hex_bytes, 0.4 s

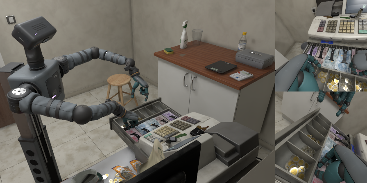R -76 835 1041, 0 100 0, 84 0 55, 0, tips 16 36 124, 16 58 126, 6 44 74, -10 40 66, -21 39 59. L -19 720 1180, -23 91 -33, -94 -11 32, 47, tips 15 -4 124, 15 -89 125, 6 -43 74, -10 -40 66, -22 -39 59. Camera 922, -2 50 87, 100 4 0

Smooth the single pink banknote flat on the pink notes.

7F683C83C800800800FE980080080080080080080080080080080080080080080080180080080080080082D800800800800800800800800800800800800800800800
